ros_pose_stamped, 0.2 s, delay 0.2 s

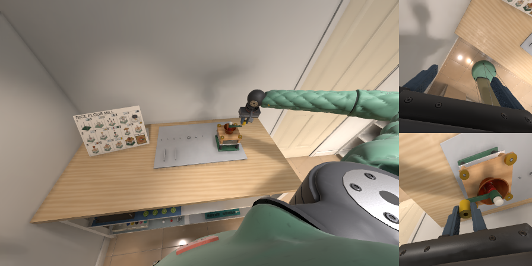R 596 -589 257, 23 -12 -97, 45 89 0, 22. L 588 555 633, 0 0 -100, 0 -100 0, 110. Base. Head -26 45. Camera 132 -36 811, 64 -31 -71, -44 -90 0
right_pose: {position: {x: 0.5964, y: -0.5892, z: 0.2566}, orientation: {x: 0.231, y: 0.964, z: -0.030, w: 0.128}}
right_gripper: {position: 0.0220}
left_pose: {position: {x: 0.5883, y: 0.5552, z: 0.6333}, orientation: {x: -1.000, y: 0.000, z: 0.001, w: 0.000}}
left_gripper: {position: 0.1100}
base: {forward: 0.0000, left: 0.0000, turn_left: 0.000}
head: {pan: -0.457, tilt: 0.779}

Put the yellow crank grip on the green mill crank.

right_pose: {position: {x: 0.5998, y: -0.5902, z: 0.2547}, orientation: {x: 0.231, y: 0.964, z: -0.030, w: 0.128}}
right_gripper: {position: 0.0000}
